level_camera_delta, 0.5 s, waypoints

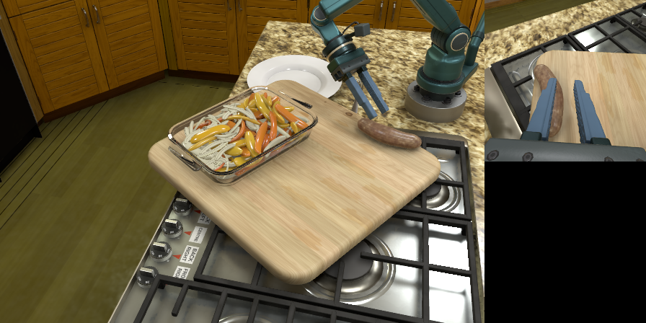R 257 623 879, 46 59 -67, -81 -2 -58, 25. Camera 770, -3 65 76, 100 5 0

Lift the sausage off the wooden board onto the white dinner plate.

R525540502504488501542
